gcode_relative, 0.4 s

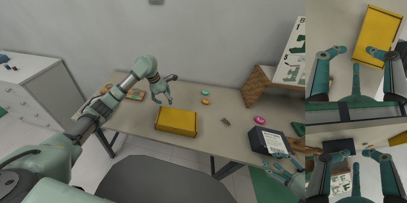R 395 -393 85, 80 22 -55, 17 80 57, 35, tips 0 -26 146, 22 13 146, -22 13 146. L 582 83 131, 15 -40 -91, -66 -72 21, 55, tips 0 36 146, 30 -17 147, -31 -18 147. Base. Head 16 45. Camera 103 21 596, 68 20 -71, 28 -96 0

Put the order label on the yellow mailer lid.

T1 G91 G1 X-6.4 Y-42.6 Z-2.4 A0.5 B-7.5 C3.3 S35.4
T2 G91 G1 X0.0 Y0.0 Z0.0 A0.0 B0.0 C0.0 S54.5
